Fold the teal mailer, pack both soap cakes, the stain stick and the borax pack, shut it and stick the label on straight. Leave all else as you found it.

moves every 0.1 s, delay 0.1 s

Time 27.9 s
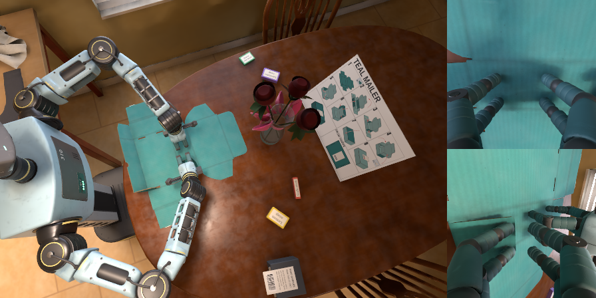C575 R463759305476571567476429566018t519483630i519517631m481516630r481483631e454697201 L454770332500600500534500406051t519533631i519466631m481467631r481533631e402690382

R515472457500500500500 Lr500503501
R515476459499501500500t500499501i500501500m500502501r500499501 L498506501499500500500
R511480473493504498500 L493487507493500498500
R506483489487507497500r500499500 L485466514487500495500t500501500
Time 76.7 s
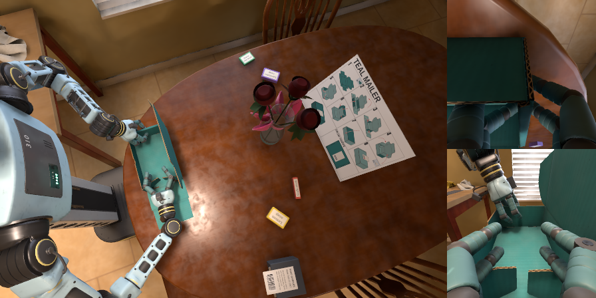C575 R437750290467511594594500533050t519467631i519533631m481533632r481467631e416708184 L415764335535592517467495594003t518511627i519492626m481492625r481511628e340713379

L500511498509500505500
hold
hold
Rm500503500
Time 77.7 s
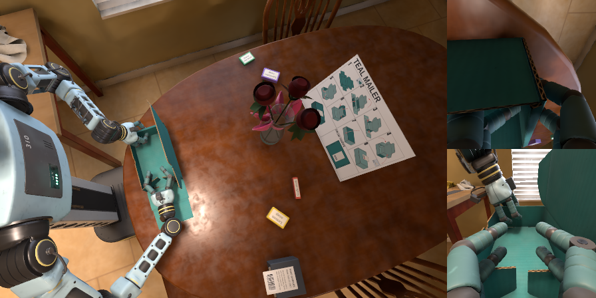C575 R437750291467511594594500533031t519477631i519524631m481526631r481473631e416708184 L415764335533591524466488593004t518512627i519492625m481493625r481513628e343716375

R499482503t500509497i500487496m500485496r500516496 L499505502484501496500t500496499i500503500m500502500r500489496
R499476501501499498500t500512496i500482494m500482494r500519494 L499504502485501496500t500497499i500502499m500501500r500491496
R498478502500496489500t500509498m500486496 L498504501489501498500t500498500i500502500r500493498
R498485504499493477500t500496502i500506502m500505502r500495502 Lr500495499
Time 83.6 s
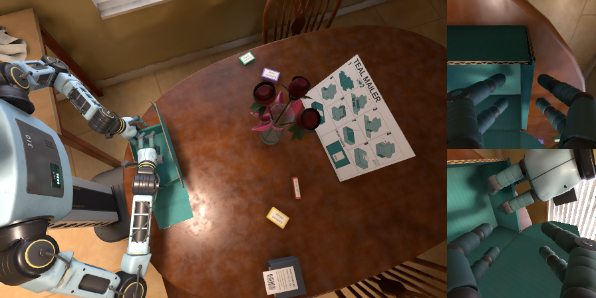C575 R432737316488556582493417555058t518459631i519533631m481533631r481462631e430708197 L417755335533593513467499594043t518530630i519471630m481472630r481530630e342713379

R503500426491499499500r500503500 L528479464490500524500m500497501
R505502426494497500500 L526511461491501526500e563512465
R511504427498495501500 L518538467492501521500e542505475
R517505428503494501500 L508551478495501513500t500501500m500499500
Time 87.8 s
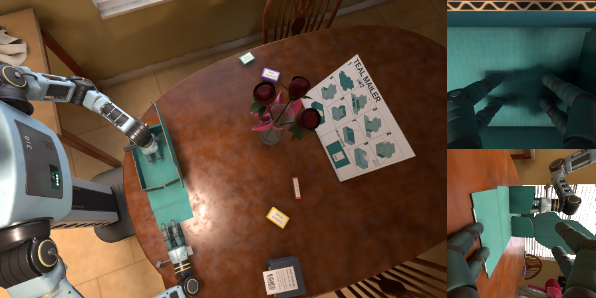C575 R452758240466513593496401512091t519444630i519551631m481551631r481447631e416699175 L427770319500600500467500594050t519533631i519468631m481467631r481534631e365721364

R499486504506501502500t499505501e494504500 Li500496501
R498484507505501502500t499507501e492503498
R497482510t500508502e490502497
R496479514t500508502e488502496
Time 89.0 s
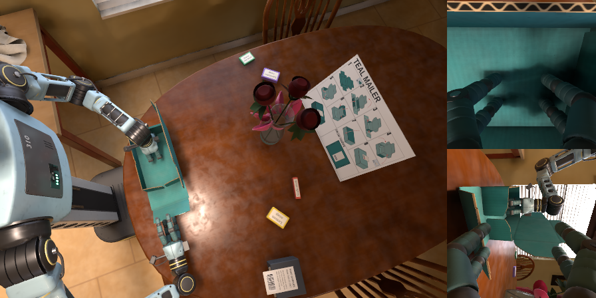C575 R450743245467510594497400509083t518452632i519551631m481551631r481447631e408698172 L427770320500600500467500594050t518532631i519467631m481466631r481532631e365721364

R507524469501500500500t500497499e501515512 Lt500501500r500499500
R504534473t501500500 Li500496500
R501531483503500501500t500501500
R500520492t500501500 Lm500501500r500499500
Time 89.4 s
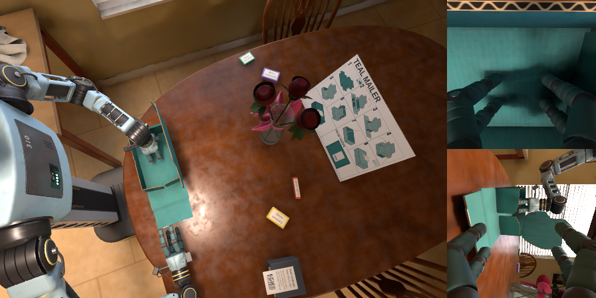C575 R452750235467510594496401509087t519448631i519551631m481551631r481448631e408701174 L427770319500600500467500594050t518533631i519467631m481466631r481533631e365721364

hold
hold
Li500495501m500502501
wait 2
Li500495501
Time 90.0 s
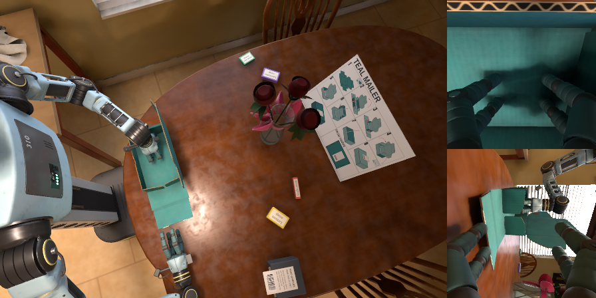C575 R452754234467509594497400508086t518449631i519551631m481551631r481448631e409705177 L427770319500600500467500594050t519533631i519467631m481466631r481533631e365721364

hold
R501500502
hold
Lm500502500
R501500501 Lt500500501
Lm500503500
hold
Rt500494500i500506500m500506500r500495500
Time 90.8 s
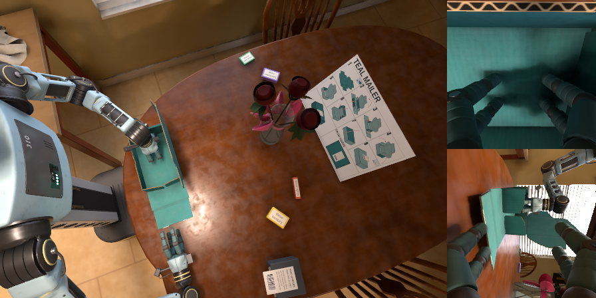C575 R453754234467509594497400508086t518449631i519551631m481551631r481448631e409705177 L427770319500600500467500594050t519533631i519467631m481466631r481533631e365721364

R497502503502500501500t500486500i500515500m500515500r500485500
R495503507505499502500t500486500r500486500
R491504517506499503500
R489504527506500503500
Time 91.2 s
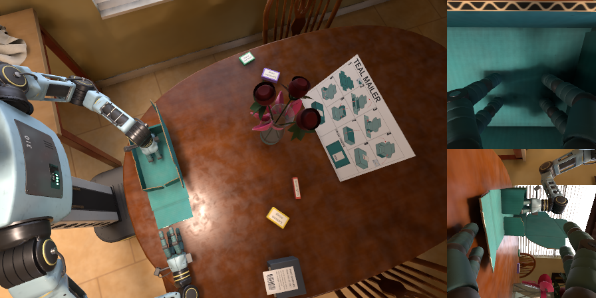C575 R452754235466505594498400505112t518435631i519564632m481564631r481436631e409706178 L427770319500600500467500594050t519533631i519467631m481467631r481533631e365721364

R487503536504500502500
R486502542 Lm500503500
R485500543e491506503 Lr500498501
R485499541
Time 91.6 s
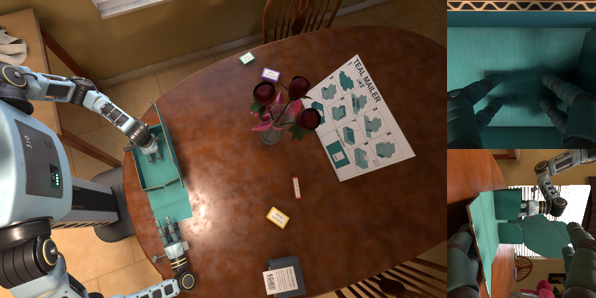C575 R447755247466500594500400500112t518434631i519566631m481566631r481434631e407710181 L427770319500600500467500594050t519533631i519467631m481467631r481533631e365721364

R487497536 Li500496501
R489495532
R492490525 Lm500504500
R493485519
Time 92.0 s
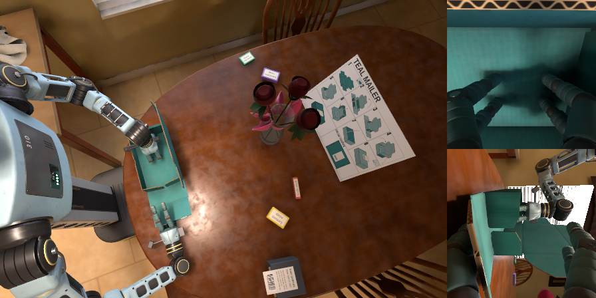C575 R443754258466500594500400500112t518433631i519566631m481566631r481433630e404711182 L427770319500600500467500594050t519533631i519467631m481467631r481533631e365721364

R494480517t500502501r500502501
R494479517 Lr500498500
R493480521t501503501 Lm500503500
R492483523r500503502e498498497 Lt500499500
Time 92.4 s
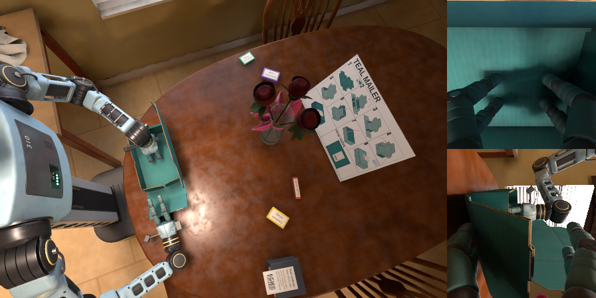C575 R441748264466501594500400501112t518433631i519566631m481566631r481433630e402710180 L427770319500600500467500594050t519533631i519467631m481467631r481533631e365721364

R492487524e499500500
R492491523r500503501e500502502
R493495520 Lr500498500
R495498516t500501500
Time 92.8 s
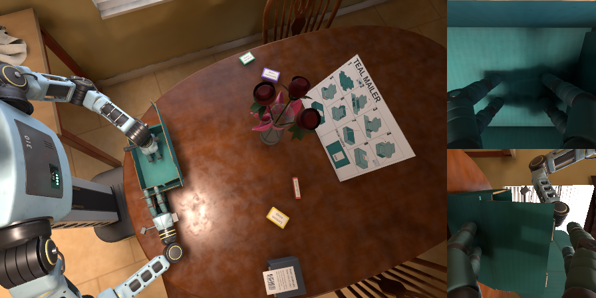C575 R439744271466501594500400501112t519435631i519566631m481566631r481435632e402710179 L427770319500600500467500594050t519533631i519467631m481467631r481533631e365721364

R497500511r500501500
Rt499500500
R499500503t499499500r500499500
Lr500498500
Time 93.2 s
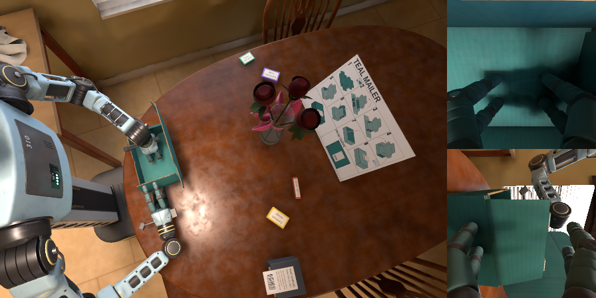C575 R437743274466500594500400501112t519436631i519566631m481566631r481436632e401711180 L427770319500600500467500594050t519533631i519467631m481467631r481533631e365721364

Rt500499500r500498499 Lm500502500
Rt500499500r500498499
R500502502t500511500i500488500m500488500r500510499
R499506504r500511500
R499509506498500499500t500511500m500489500r500511500
R498510507493500497500t500511499i500490499m500490499r500511499
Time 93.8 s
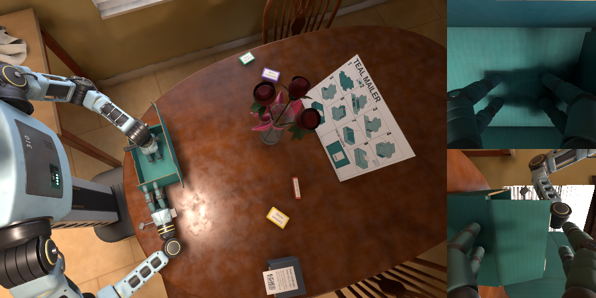C575 R437744274466500594500400500100t518442632i519558632m481558632r481441631e401711181 L427770319500600500467500594050t519533631i519467631m481467631r481533631e365721364

R498510508486500495500t500511500i500490500m500489500r500511500
R497510510478500493500t500511500i500489500m500489500r500512500
R497510511472500490500t500512500i500489500m500488500r500512500
R496510511469500489500t500512500i500489500m500489500r500512500
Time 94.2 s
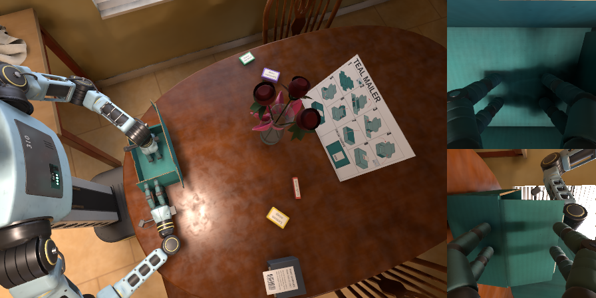C575 R436748276466514593496401514076t518455631i519547631m481546631r481453631e403709179 L427770319500600500467500594050t519533631i519467631m481467631r481533631e365721364

R497510510467501488500t500512500i500489500m500489500r500512500
R498510508467501487500t500505500i500489500m500489500r500506500 Li500497500
R498508507468502486500t500504500i500495500m500495500r500505500
R498506507470503486500t500501500i500495500m500495500r500504500
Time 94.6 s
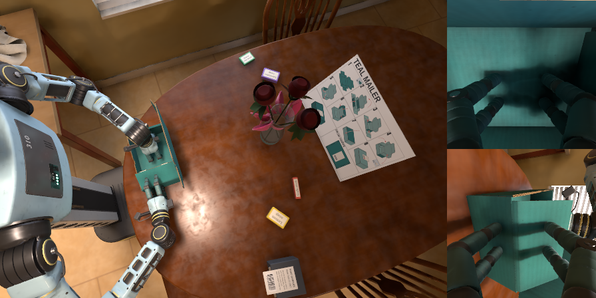C575 R435752279471551581483414548052t518468631i519536632m481536631r481466631e411701175 L427770319500600500467500594050t519533631i519467631m481467631r481533631e365721364

R497505507472505484500i500495500m500495500
R497506508473506483500
R498507508474507481500t500506498i500491498m500491498r500509498 Li500497501
R498507507476507480500 Lr500499500
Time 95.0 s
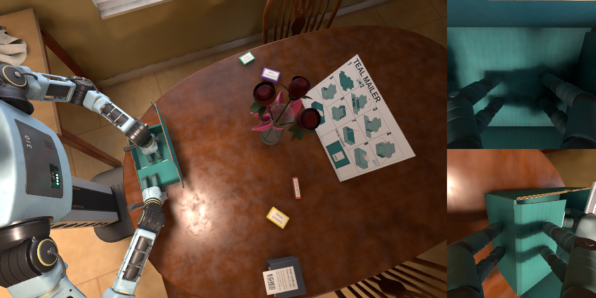C575 R434755281484578560473438574049t518469631i519534632m481533632r481469631e417701177 L427770319500600500467500594051t519533631i519467631m481467631r481533631e365721364

R499508506477507480500t500500501i500498500m500499500r500499500
R499510506479506480500t500497501
R499512506480505481500m500503501r500494501
R498513505481503482500r500497501
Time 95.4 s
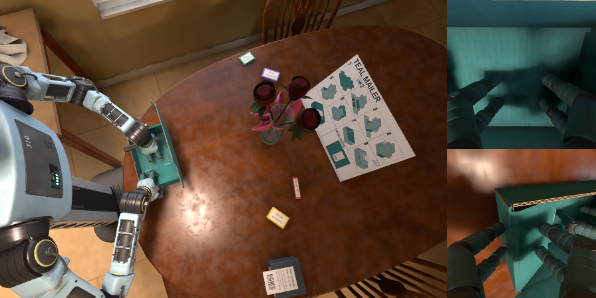C575 R434757282507592538468466588043t518471631i519530631m481528631r481472631e418709186 L427770319500600500467500594051t519533631i519467631m481467631r481533631e365721364

R498513504483502483500r500499500 Li500498501
R498514503484501484500t500501500
R499512502487501487500t500501500
hold
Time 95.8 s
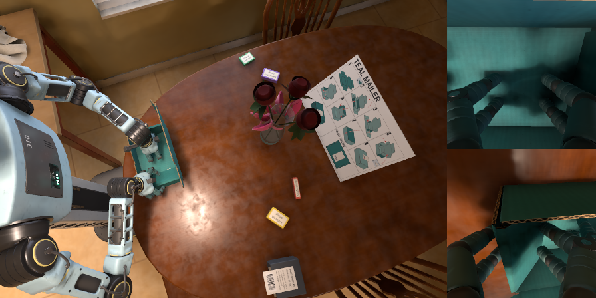C575 R434762283527594518466491594046t518469631i519531631m481529631r481470631e417716197 L427770319500600500467500594050t519533631i519466631m481467631r481533631e365721364

hold
hold
R500501500
Ri500498500
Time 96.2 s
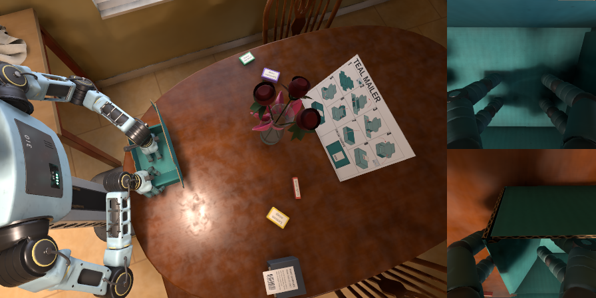C575 R434763283534593512466500594045t518470631i519531631m481529631r481470631e417718201 L427770319500600500467500594050t519533631i519466631m481467631r481533631e365721364

R500501500t500506500i500499500m500494500r500506500 Li500499501
R501503497502500500500t500512500m500488500r500512500 Lr500500501
R503504493504500500500t500503500i500501500m500488500
R504505491508500501500t500498500i500499500m500488500r500498500
R504505490511500503500t500511496i500480495m500484494r500514495
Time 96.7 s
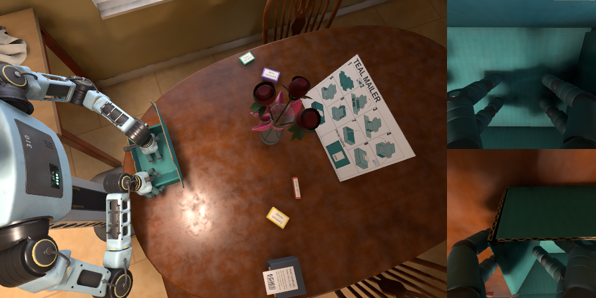C575 R434764282534593513467499594040t518476632i519532631m481522632r481476631e417717199 L427770319500600500467500594050t519533631i519467631m481467631r481533631e365721364

R504504491513500504500t500523491i500464487m500468483r500531485
R503503492514500504500t500532485i500456476m500458471r500542474
R502503494514500505500t500523489i500465480m500462474r500533479 Lm500501500
R501502496512500504500t500520490r500530481 Lt499500501
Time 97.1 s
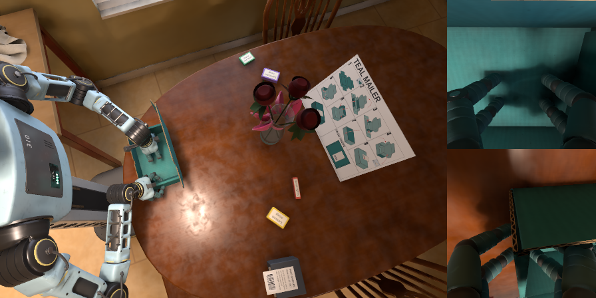C575 R435765280530592526467485593017t518485628i519518628m481516630r481487628e416713190 L427770319500600500467500594050t519533631i519466631m481468631r481532631e365721364

R500500499509500503500i500481489m500470479r500524484
Rr500524485 Li500499500
Rm500469478 Lm500499500
hold
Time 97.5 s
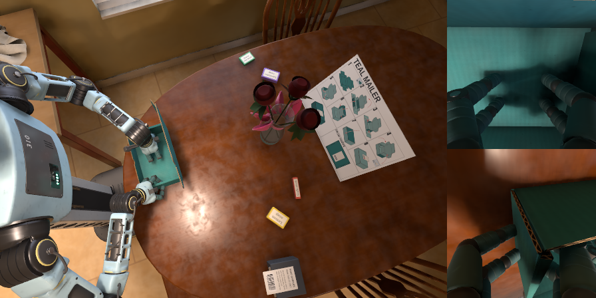C575 R435766279527590536467474591004t518489626i519509626m481511628r481492625e415709184 L427770319500600500467500594050t518533631i519467631m481468631r481533631e365721364

hold
R500500500498501499500t500510496i500486493m500475485r500516491 L499502501t500488500i500512500m500512500r500488500
R499500501495501498500t500506498i500492497m500481489r500511495 L499495501499499499500
R499500501492501497500t500504499i500496499m500484492r500507497 L499484501497490498500t500487500m500512500r500487500
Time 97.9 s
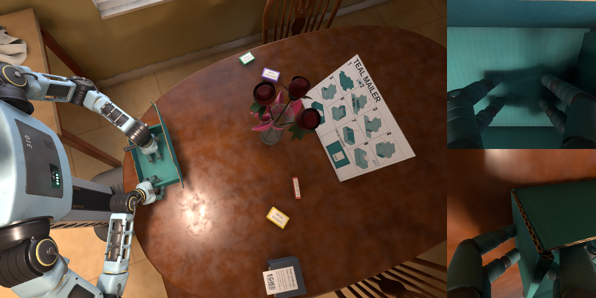C575 R435766279527590535467475591004t518489626i519509626m481512628r481492626e415709184 L427769320500600500467500594044t518530632i519470631m481472631r481529632e365721364

R499500501491501497500t500502500i500499500m500487494r500505498 L499472500495481496500m500505500r500494500
R499500501491500497500t500501500i500501500m500490495r500503499 L499465500493473495500t500498500i500502500m500501500r500498500
R499501501491500497500t500500501i500502500r500502499 L498463500493471494500t500494498i500508498m500508498r500492497
R499501501t500499501i500502501m500492496r500502499 L499463501493470494500t500499500i500503500m500501500r500499500
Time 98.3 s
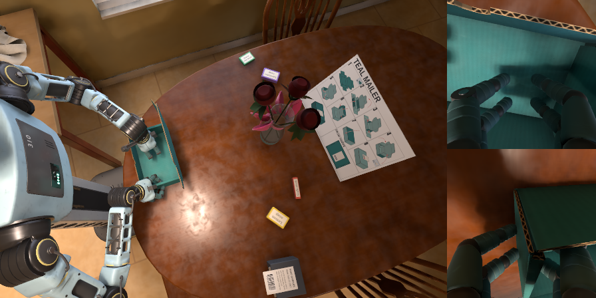C575 R435765279530592525466485593007t518488627i519511627m481511628r481490627e415712188 L427761320504600495448507585026t518520632i519478631m481480631r481520631e363722364

Ri500502501m500493497r500502499 L498464501493469494500
R499501500499500499500i500500501m500495498r500502500 L498464500493469494500m500498501r500502501
Rt500502500i500496499m500493498r500504499 L498465500492472494500t500501500
Rt500506499i500494498m500490497r500507499 L498472499488486490500
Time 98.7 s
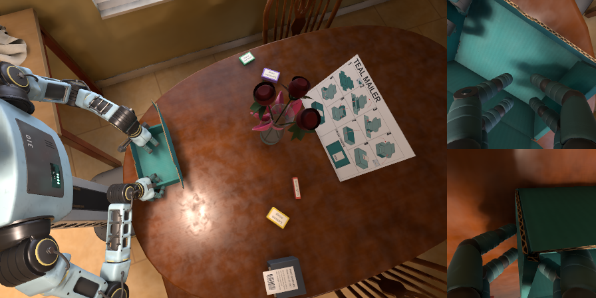C575 R435766279532592522466490593010t518487628i519513628m481511628r481489627e416714191 L427749320514598490423517561022t518519631i519481631m481481631r481519631e359723362

Rr500508498 L498481499484502485500
L497487499481515481500e455494517
Rm500489496 L497490499480520479500
Rr500507498 L498490498479521479500
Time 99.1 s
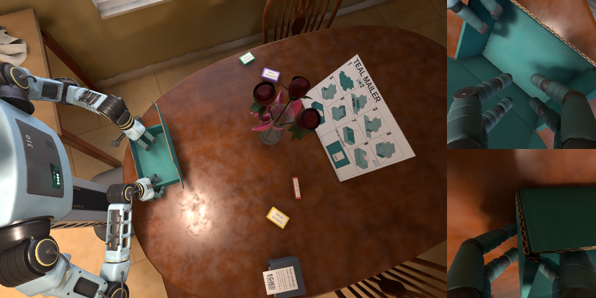C575 R435766279532592522466490593006t518489628i519511627m481511629r481490628e416714191 L427742319529591472428540556022t518519631i519481631m481481631r481519631e350723364

Rm500490496 L500491495479521479500
L506492489479521479500
L513494481479519479500
L527497468482513483500
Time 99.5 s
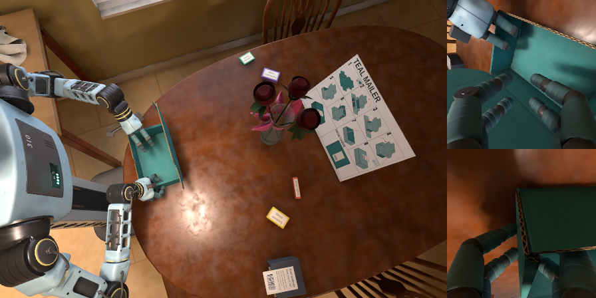C575 R435766279532592522466490593006t518489628i519511627m481511629r481490628e416714191 L428739316538573443455568558022t518519631i519481631m481481631r481519631e337719369

L539500456486506488500e528518471
R500501500 L545504444489502492500e539521461
Ri500495498m500491497 L545506437490501493500e540519456
L541508433490500493500e536515455
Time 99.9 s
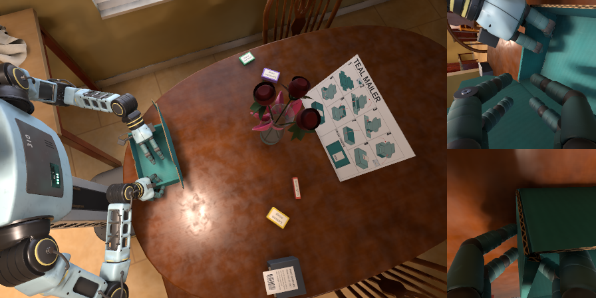C575 R435766279532592522466490593006t518489628i519511627m481511629r481490628e416714191 L440739301542556429471583548022t518519631i519481631m481481631r481519631e343723362

L535510435490500493500e530511457
Rm500490496 L523514452
Ri500494498 L512517474496500497500
L503518490
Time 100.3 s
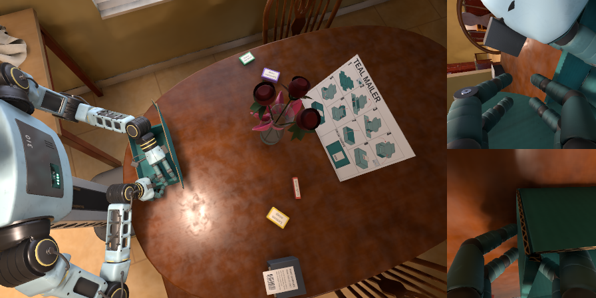C575 R435766279532592522466490593006t518489628i519511627m481511629r481490628e416714191 L452742283545546424477589539022t518519631i519481631m481481631r481519631e354727349

L499516497
L498514499
Ri500494497 L499511500
L499512499t500503501
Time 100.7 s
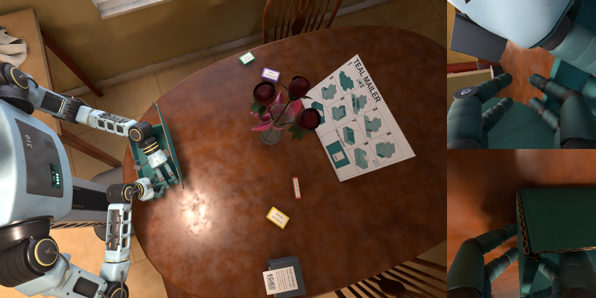C575 R435766279532592522466490593006t518489628i519511628m481511629r481490628e416714191 L452747281546544423477590538018t518515630i519481631m481481631r481517631e354728347

L500512499t500506502
Lt500509502r500506501
Rm499491497 Lt500513503r500508502
L500508498t501516504r500510502
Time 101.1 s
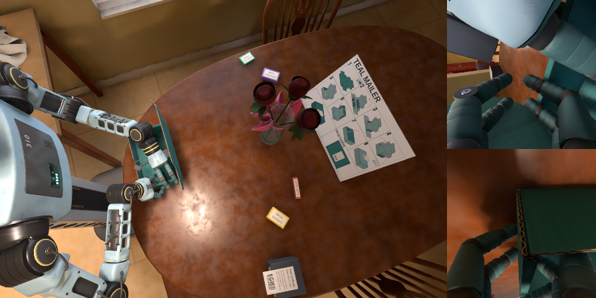C575 R435766279532592522466490594006t518489628i519511628m481511629r481490628e416714191 L452748282546545423477589538012t518509628i519481631m481481631r481512629e354728347

Lt501518505r500512503
Ri500493497 L500508498t501520505r500513503
Lt500521505r500514503
Lt500522505r500515503
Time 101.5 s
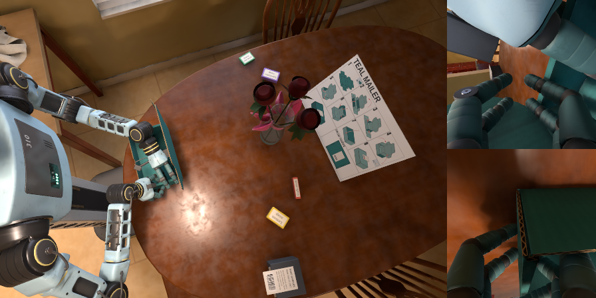C575 R435766279532592521466490594006t518489628i519511628m481511630r481490628e416714191 L452748282546545423477589538014t519511628i519481631m481481631r481514629e354728347

R500500501t501503499m499491496 Lt500523505
R500500501496501499500t500502499i500497498m500495498r500503499 L500505498t500536502i500489500m500489500r500527502
R499500502489502497500t499500500i500501500m500500499r500501500 L500498498t500542500i500486500m500486500r500533501
R499500502486502496500t500498500i500502500m500502500r500498500 L494489507501500501500t500544498r500534500
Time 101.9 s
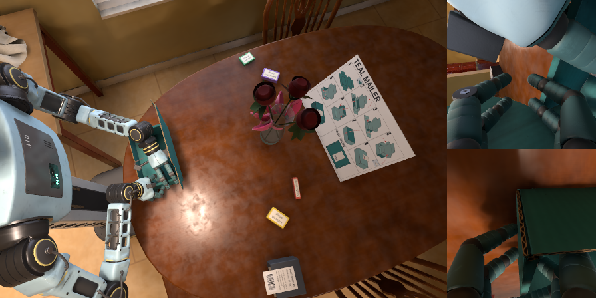C575 R435766279533592519466492594006t518489628i519512628m481511630r481490628e416714192 L452747281546545423477589538026t519519630i519477631m481477631r481521630e355728347

R499500501t500496500i500504500m500504500r500496500 L483481525503501502500t500538497r500531499
R500485501t501488501i500511501m500513500r500487501 L470478543509501505500r500526498e480494529
R500460500500500500500t500482502i500521502m500521500r500481502 L460481553517503509500t500514499i500501500m500501500r500510499e482490538
R505438502502500501500t500484502i500518502m500518500r500483502 L455482554524504512500t500480501i500514498m500514498r500477499e489487540
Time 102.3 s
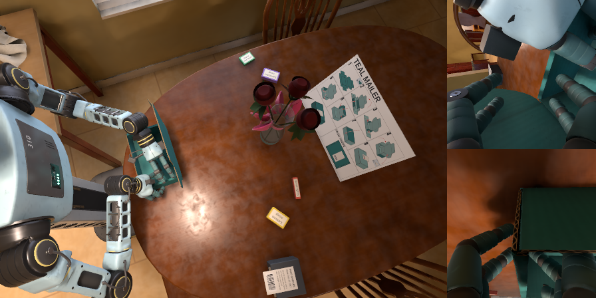C575 R435764279536593509468503595021t518482629i519519628m481520630r481483629e416717198 L447740290544551426474586543072t519555629i519467631m481467631r481550630e352727352

R516432503502500503500t500489502i500511502m500510501r500488502 L452487554528505515500t500460498i500531490m500531490r500453492
R531435495500500506500t500495501 L456486555530505516500t500489501i500497500m500497500r500491501
R544441480497500509500e532479499 L464482557530505516500t500498501r500502501
R552445466496499512500r500498500e541461483 L475473559530505515500
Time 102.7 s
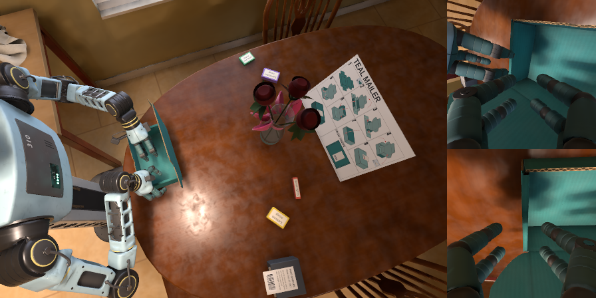C575 R441742279532594511467500595049t518468631i519533631m481533631r481469631e422716201 L431736308530577443465564568032t519530630i519481629m481482629r481523629e349722365

R556448459495499513500e546444473 L486464558529505514500e544469541
R558450459495499514500e545433471 L494457558528506513500e552456547
R560451462495500514500e539430476 L499454558527506512500e551443549
R562452465495500515500e532432483 L500453560527505512500e545436545
